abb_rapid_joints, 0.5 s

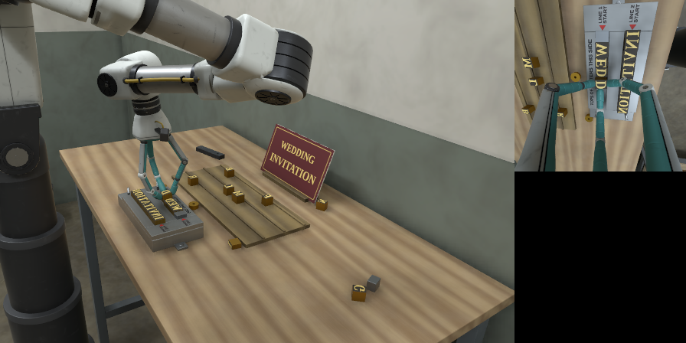R joints 69 12 -114 128 50 -88 -28, 301 83 65, 13 -2 -99, -86 49 -12, 16, tips 0 -17 199, 16 11 200, -6 3 196. Torso joints 534. Base. Camera -25 -812 529, 51 76 -40, 84 -54 3
MoveAbsJ [68.6,12.4,-113.8,128.1,50.2,-87.5,-27.6], vmax, fine, tool0;
g_MoveTo 15.8;
Set_thumb [0.0,-17.0,199.3];
Set_index [15.9,10.6,199.5];
Set_middle [-6.0,3.3,196.0];
Set_torso [533.8];
Set_base [0.0,0.0,0.0];

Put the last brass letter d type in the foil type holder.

MoveAbsJ [68.2,12.7,-113.1,126.7,52.4,-86.0,-29.4], vmax, fine, tool0;
g_MoveTo 0.9;
Set_thumb [0.0,-7.9,196.3];
Set_index [8.0,-1.5,195.5];
Set_middle [-5.8,2.9,195.7];
Set_base [-0.1,0.1,0.0];
